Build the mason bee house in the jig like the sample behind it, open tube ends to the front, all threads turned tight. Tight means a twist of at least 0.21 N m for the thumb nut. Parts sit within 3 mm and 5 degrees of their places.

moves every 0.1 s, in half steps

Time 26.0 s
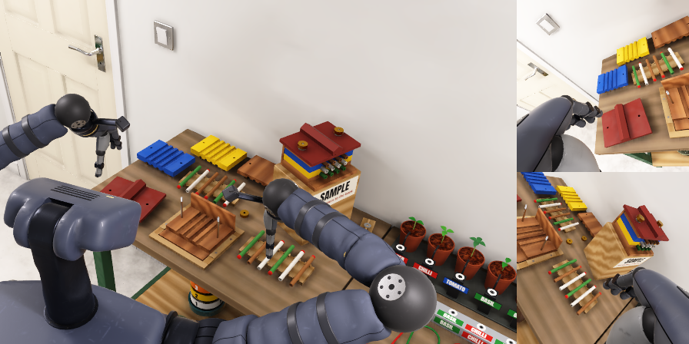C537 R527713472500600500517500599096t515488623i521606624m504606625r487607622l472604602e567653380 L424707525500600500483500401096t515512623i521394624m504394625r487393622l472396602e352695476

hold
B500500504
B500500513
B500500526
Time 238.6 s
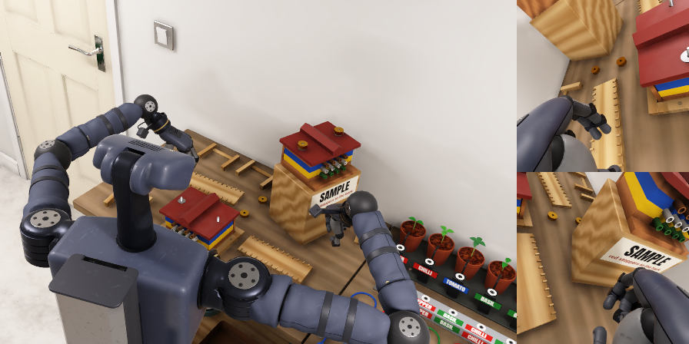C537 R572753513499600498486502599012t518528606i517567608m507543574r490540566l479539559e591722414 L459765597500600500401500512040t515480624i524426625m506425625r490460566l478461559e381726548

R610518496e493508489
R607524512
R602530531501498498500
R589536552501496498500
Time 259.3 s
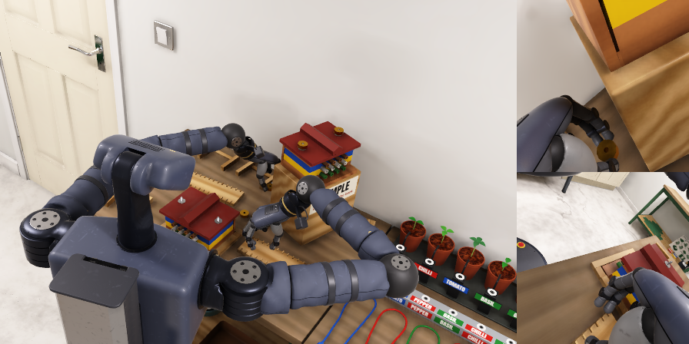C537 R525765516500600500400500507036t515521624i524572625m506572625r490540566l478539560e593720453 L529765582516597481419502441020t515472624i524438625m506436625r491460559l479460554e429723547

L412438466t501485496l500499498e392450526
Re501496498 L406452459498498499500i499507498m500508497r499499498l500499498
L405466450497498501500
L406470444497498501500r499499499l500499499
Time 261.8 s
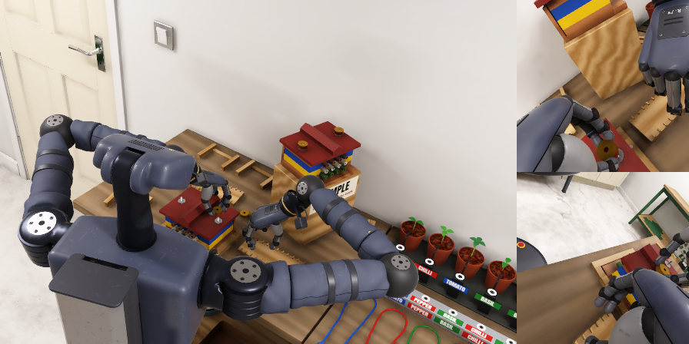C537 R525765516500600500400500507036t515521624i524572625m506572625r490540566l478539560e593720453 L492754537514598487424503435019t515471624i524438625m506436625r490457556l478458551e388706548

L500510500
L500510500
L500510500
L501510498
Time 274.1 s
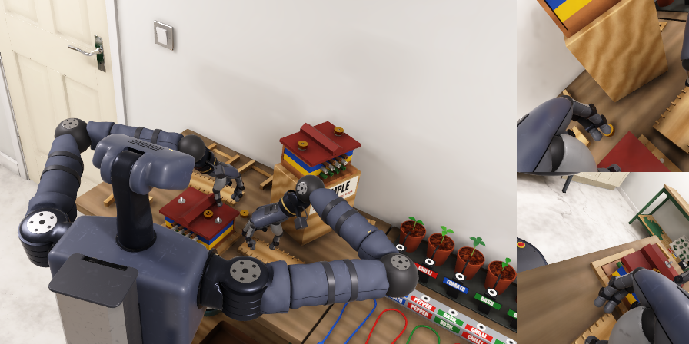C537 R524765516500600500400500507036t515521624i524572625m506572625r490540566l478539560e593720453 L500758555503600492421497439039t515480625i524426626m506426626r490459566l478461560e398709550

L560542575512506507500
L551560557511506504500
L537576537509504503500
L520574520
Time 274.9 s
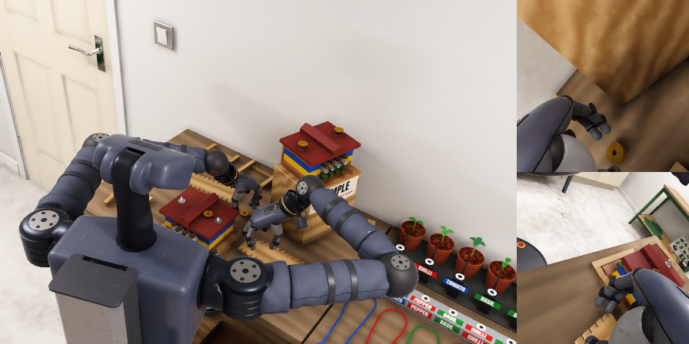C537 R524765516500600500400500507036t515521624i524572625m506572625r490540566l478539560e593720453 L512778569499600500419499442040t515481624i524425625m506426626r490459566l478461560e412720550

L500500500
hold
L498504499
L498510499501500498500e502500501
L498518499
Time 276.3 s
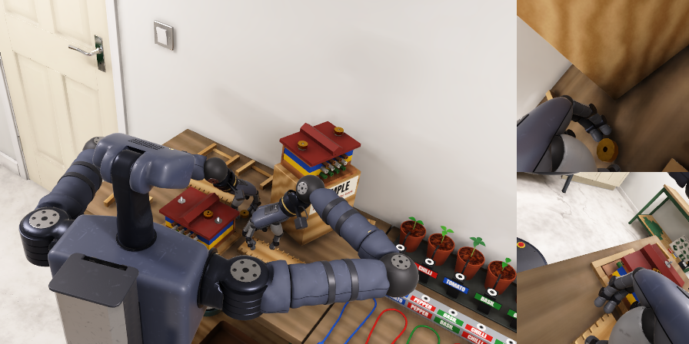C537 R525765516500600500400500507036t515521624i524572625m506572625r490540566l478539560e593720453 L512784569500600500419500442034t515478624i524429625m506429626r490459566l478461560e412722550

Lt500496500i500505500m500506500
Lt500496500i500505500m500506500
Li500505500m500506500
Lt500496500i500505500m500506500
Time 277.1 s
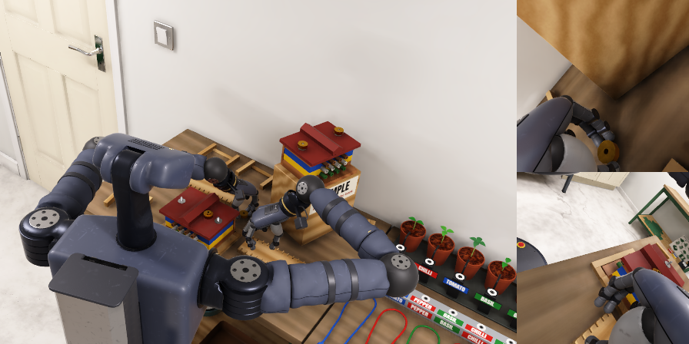C537 R525765516500600500400500507036t515521624i524572625m506572625r490540566l478539560e593720453 L512784569500600500419500442023t515476624i524438626m507437625r490459566l478461560e412722550

Lr500500497
L500496500i500503499m499505498l501499497
L499482504500498500500t501489497i499505498m499506497r500500497
L495460509500496500500r500500497l501500497
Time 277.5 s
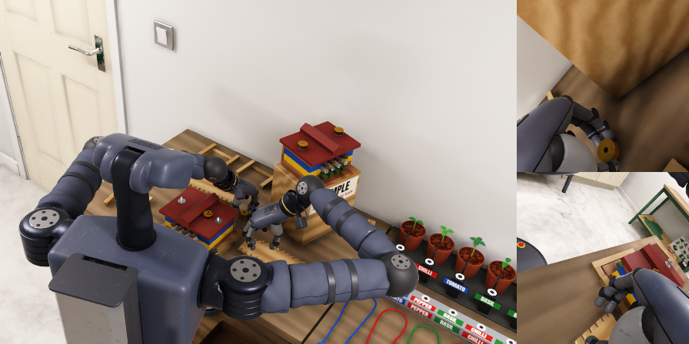C537 R525765516500600500400500507036t515521624i524572625m506572625r490540566l478539560e593720453 L512783569499600500419500441020t515473624i524437626m506439625r490459563l479460557e412722550

L487434512500490500500l500500498
L477414511500486500500r500500497l500500498e481446499
L469406491500488500500l500500498
L463408467500490500500
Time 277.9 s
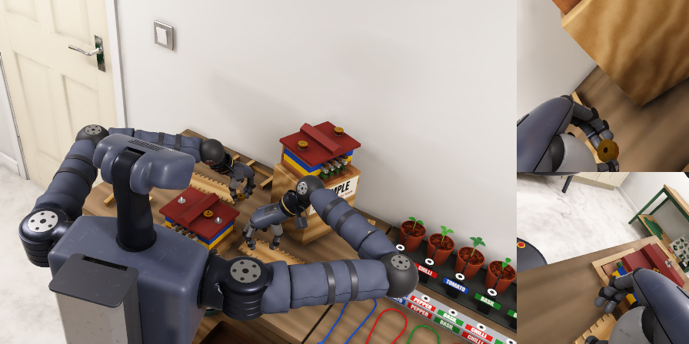C537 R525765516500600500400500507036t515521624i524572625m506572625r490540566l478539560e593720453 L507766570500600500424500435020t515473624i523437625m506439625r490459559l479460554e408712550

L462418441t500488497m500506498r500499497l500499498
L462432424500498500500t501487497i499506499l500499498e467452492
L464444412t501486496i499506498m500507497e469456491
L464456408498502499500i499507498r499499499l500499499e474462490
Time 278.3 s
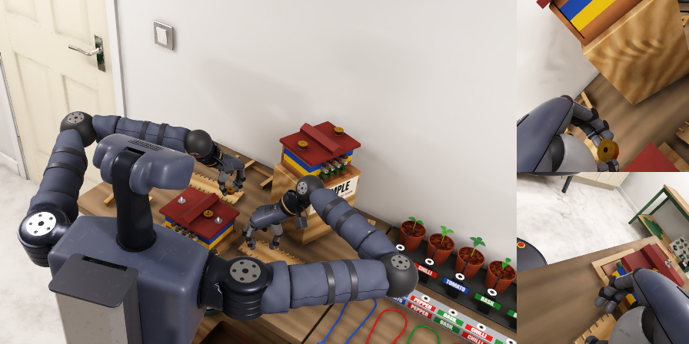C537 R524765516500600500400500507036t515521624i524572625m506572625r490540566l478539560e593720453 L499751555500600501426501433020t515473624i523437625m506439625r490459557l478459552e400702549

L466474408497504501500l500499499
L472494415497504501500r500498499
L481512442
L492524469500502500500
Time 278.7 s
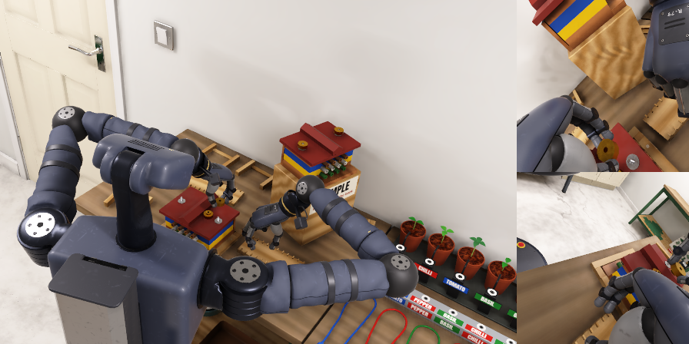C537 R524765516500600500400500507036t515521624i524572625m506572625r490540566l478539560e593720453 L494749539501600500425501434020t515473624i524437625m506439625r490457556l478458551e397699548

L498520489
hold
hold
hold
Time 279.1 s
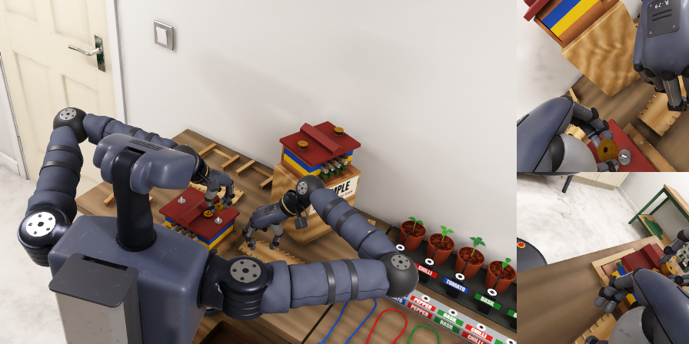C537 R524765516500600500400500507036t515521624i524572625m506572625r490540566l478539560e593720453 L493751537500600500424501435020t515473624i524437625m506439625r490457556l478458551e397700548

L500502500
L499504502
L499506502502502501500
L500506500t500486497
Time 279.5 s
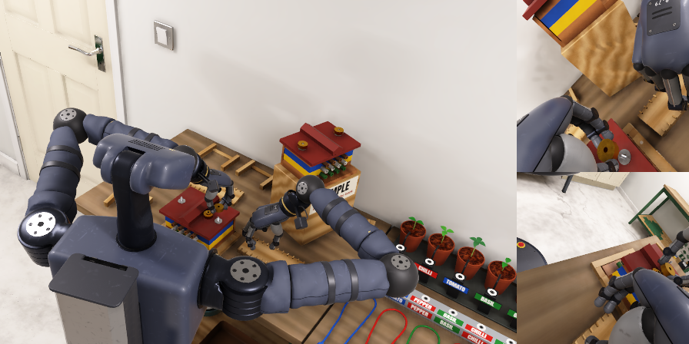C537 R525765516500600500400500507036t515521624i524572625m506572625r490540566l478539560e593720453 L493752538500600501424501435020t515473624i524437625m506439625r490457556l478458551e397700548

L501506498
L500508500
L500510500
L498512499
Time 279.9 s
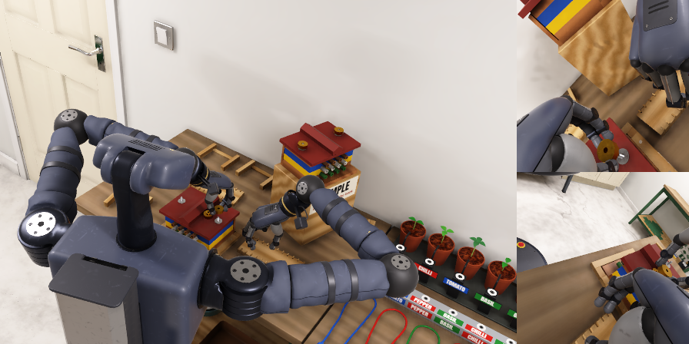C537 R525765516500600500400500507036t515521624i524572625m506572625r490540566l478539560e593720453 L493754537500600501424501435020t514473624i524437625m506439625r490457556l478458551e398701548

L498510499
L500510500
L500510500
L500510500
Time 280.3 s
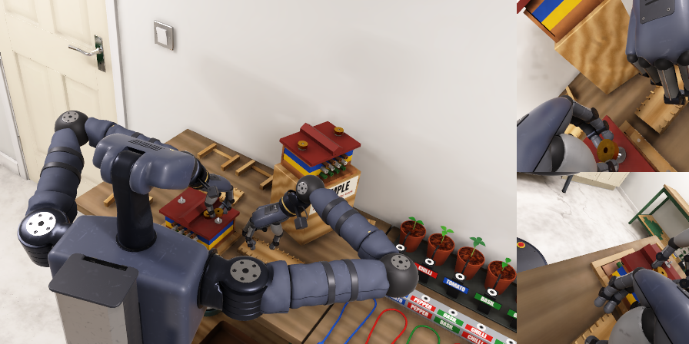C537 R524765516500600500400500507036t515521624i524572625m506572625r490540566l478539560e593720453 L493756537500600501424501435020t514473624i524437625m506439625r490457556l478458551e398703549

L500510500
L500510500
L499510497
L499510497e503498499
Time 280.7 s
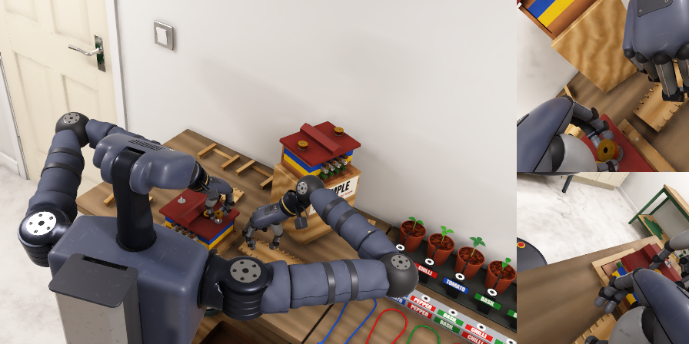C537 R524765516500600500400500507036t515521624i524572625m506572625r490540566l478539560e593720453 L493758537500600501424501435020t514473624i524437625m506439625r490457556l478458551e398704549

L500510500
L500510500
L500508500
hold
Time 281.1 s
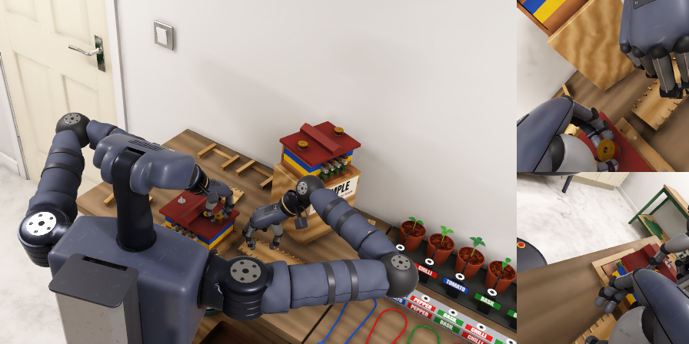C537 R525765516500600500400500507036t515521624i524572625m506572625r490540566l478539560e593720453 L493760537500600501424501435020t514472624i524437625m506439625r490457556l478458551e398704549

hold
Lt501490498i499505499m500506498
Lt500497499i500502499m500502499
Lt500501500i500499500m500499500
Lt500502500i500498500m500498500
Lt500503500i500497500m500497500
Lt500504500i500496500m500496500
Lt501505500i500493500m500490500r500502504l500501504
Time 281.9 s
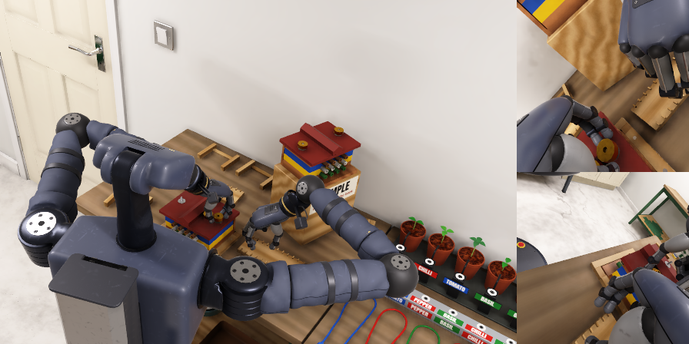C537 R524765516500600500400500507036t515521624i524572625m506572625r490540566l478539560e593720453 L493761537500600501424501435029t514477624i524433625m506434625r490457556l478458551e398704549

Lt501503500m500492500l500501503
Lm500495500r500502507l501502506
Lr500501504l500500503
L498498499r500500504l500500503
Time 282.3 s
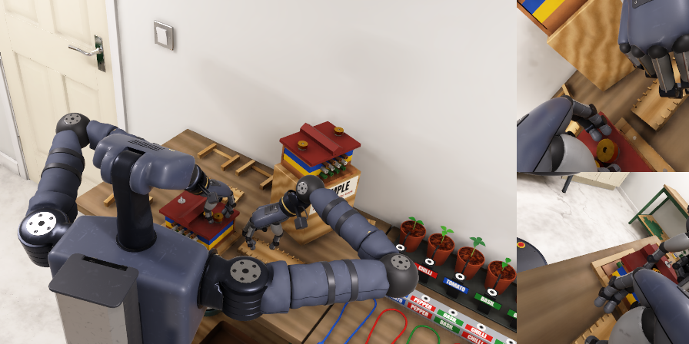C537 R524765516500600500400500507036t515521624i524572625m506572625r490540566l478539560e593720453 L493761537500600501424501435037t515479624i524428625m506427625r490459563l478460557e398704549

L497484501497496497500r500500502l500500502
L493470506492492493500r500500502
L490470511484488486500r500500502
L484476513479484482500l501500501
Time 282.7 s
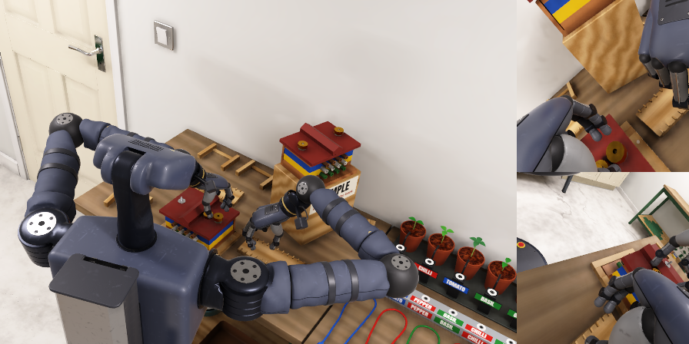C537 R525765516500600500400500507036t515521624i524572625m506572625r490540566l478539560e593720453 L492755538508599493428501430037t515479624i524428625m506427625r490459565l478460558e394704549

L479478516476484478500r500501501
L477476517477482476500
L473472516477482476500l500501501
L474472514479482477500
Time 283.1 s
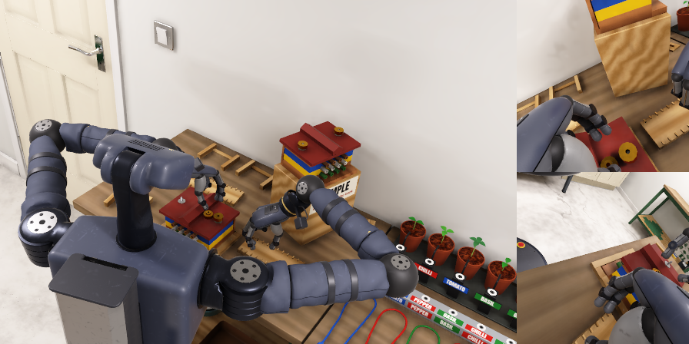C537 R524765516500600500400500507036t515521624i524572625m506572625r490540566l478539560e593720453 L488750541526594479438500421037t515479624i524428625m506427625r490460566l479461559e381709547

L478484509484486481500
L485498505490490486500
L494502504495496492500
L499502502e492498497
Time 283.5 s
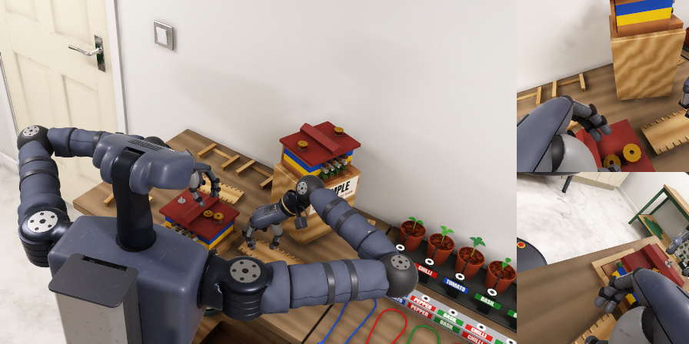C537 R524765516500600500400500507036t515521624i524572625m506572625r490540566l478539560e593720453 L485748542536590474443500418037t515479624i524428625m506427625r490460566l479461560e373713545

hold
hold
hold
Lt500503500i499495501m500504498
Lt500513502i497484502m499517487
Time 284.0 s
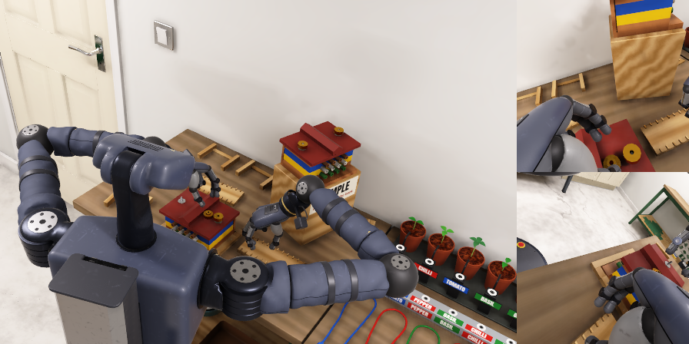C537 R524765516500600500400500507036t515521624i524572625m506572625r490540566l478539560e593720453 L485749542536590474443500418038t515481625i523425626m506430624r490460566l479461560e373712545

Lt500524501i495475501m499528467
Lt501528498i494476498m500523458
Lt501520497i494482496m501511465
Lm501503485
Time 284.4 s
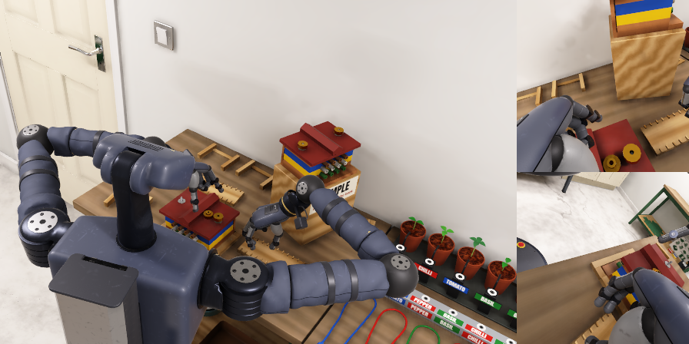C537 R524765516500600500400500507036t515521624i524572625m506572625r490540566l478539560e593720453 L485749542536590474443500418068t515510624i516398625m506457579r490460566l479461560e373712545

Lm501501494
Lm500500497
Lt500497501i500504501
L500504500t500488501i500511502
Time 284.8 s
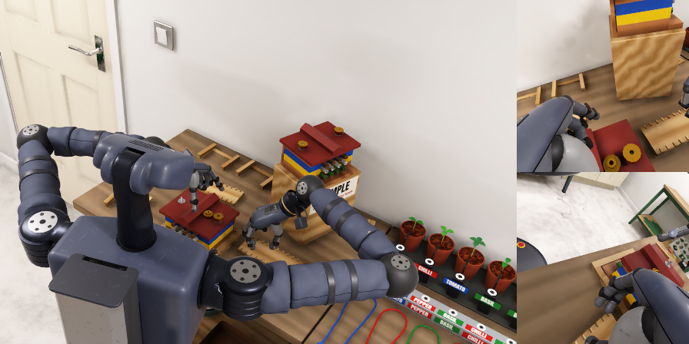C537 R524765516500600500400500507036t515521624i524572625m506572625r490540566l478539560e593720453 L485749542536590474443500418068t515510624i515397625m506457575r490460566l479461560e373712545

L500508500t500485501i500512501
L500512500t500488500i500513500
L498512499t500490500i500511500
L498512499500498500500t500488500i500512500
